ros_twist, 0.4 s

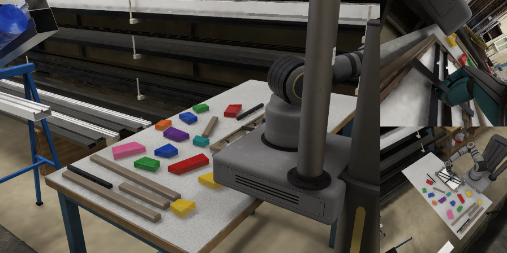R 237 -217 20, 10 2 -99, 18 98 4, 0, tips 11 36 102, 18 42 104, 4 43 104. Base. Camera -333 849 575, 60 -70 -39, -77 -64 -4

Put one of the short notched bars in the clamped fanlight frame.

twist: {linear: {x: 0.000, y: 0.001, z: 0.014}, angular: {x: 0.00, y: 0.00, z: 0.00}}
gripper: {position: 0.000}
thumb: {thumb_x: -0.003, thumb_y: -0.018, thumb_z: 0.006}
index: {index_x: 0.001, index_y: 0.013, index_z: 0.006}
middle: {middle_x: -0.001, middle_y: 0.006, middle_z: 0.003}
cmd_vel: {linear: {x: 0.000, y: 0.000}, angular: {z: 0.000}}
